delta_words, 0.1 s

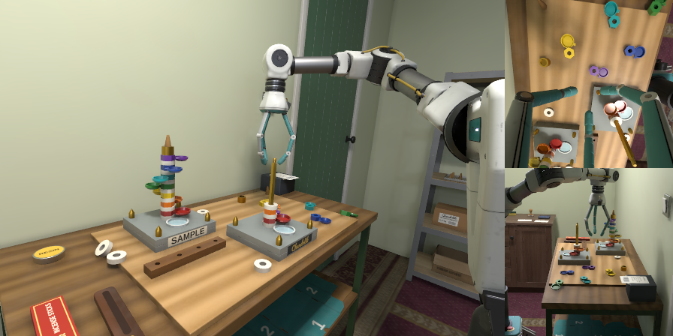R 62 116 776, 1 100 -1, 41 -1 -91, 46, tips 0 -30 200, 26 14 199, -26 15 199. Base. Camera 310, 1 18 98, 100 -7 0

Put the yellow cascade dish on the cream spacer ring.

R down 60 away 48 tipaway 0 open 1t500500500i500500500m500500500
